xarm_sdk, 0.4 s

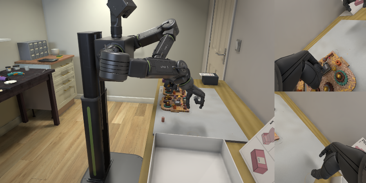R 483 -277 949, 0 1 -100, 98 18 0, 27, tips 13 12 105, 13 67 105, 6 36 63, -8 34 55, -18 32 50. L 380 -38 922, 0 0 -100, -100 -6 0, 0, tips 18 -37 68, 15 -38 104, 5 -36 63, -8 -34 55, -18 -32 50. Base. Camera 348 -1101 1314, -15 93 -35, 99 16 0
right.set_servo_cartesian([482.9, -277.4, 948.7, 179.9, -0.5, 100.2])
right.set_gripper_position(287)
right.move_thumb(13.0, 11.7, 104.5)
right.move_index(12.7, 66.5, 105.2)
right.move_middle(5.6, 36.4, 62.6)
right.move_ring(-8.3, 33.6, 55.5)
right.move_little(-17.7, 32.5, 50.4)
left.set_servo_cartesian([379.9, -38.1, 922.0, 180.0, -0.1, -86.6])
left.set_gripper_position(0)
left.move_thumb(17.8, -36.6, 67.5)
left.move_index(15.1, -38.0, 103.9)
left.move_middle(5.2, -36.4, 62.7)
left.move_ring(-8.4, -33.7, 55.5)
left.move_little(-18.3, -32.3, 49.9)
base.move(0.0, 0.0, 0.0)

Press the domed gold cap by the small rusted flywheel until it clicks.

right.set_servo_cartesian([483.0, -277.1, 948.7, 180.0, -0.4, 100.2])
right.set_gripper_position(291)
right.move_thumb(13.1, 11.3, 104.5)
right.move_index(12.7, 66.5, 105.3)
right.move_middle(5.6, 36.4, 62.7)
right.move_ring(-8.3, 33.7, 55.5)
right.move_little(-17.4, 32.4, 50.4)
left.set_servo_cartesian([434.6, 34.8, 934.7, 179.8, 0.0, -107.0])
left.move_thumb(17.5, -37.0, 67.9)
left.move_index(14.0, -40.4, 105.0)
left.move_middle(5.2, -36.4, 62.6)
left.move_ring(-8.7, -33.7, 55.3)
left.move_little(-18.1, -32.3, 49.8)
base.move(0.1, 0.0, 0.0)
